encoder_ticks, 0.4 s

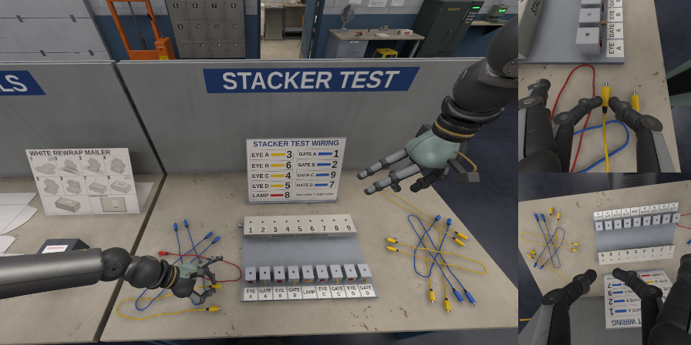R joints -18 135 24 119 -65 35 54, 443 -345 437, 0 0 -100, 0 100 0, 23, tips 0 -21 145, 23 103 129, 0 19 146, -23 103 129. L joints 57 65 -111 116 -20 -4 119, 340 156 54, 7 -61 -79, -100 0 -10, 7, tips 0 14 144, 23 -84 143, 0 -10 146, -23 -90 139. Torso joints 923. Base. Head 0 45. Camera 135 0 792, 70 0 -71, 0 -100 0
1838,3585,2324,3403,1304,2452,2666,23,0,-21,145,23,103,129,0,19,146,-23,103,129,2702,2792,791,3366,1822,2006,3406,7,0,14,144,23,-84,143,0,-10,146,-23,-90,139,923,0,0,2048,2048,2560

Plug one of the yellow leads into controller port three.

1838,3585,2324,3403,1304,2452,2666,23,0,-21,144,23,103,129,0,20,146,-23,103,129,2720,2770,799,3387,1841,1956,3248,0,0,-2,137,23,-80,144,0,13,134,-23,-87,141,923,0,0,2048,2048,2561
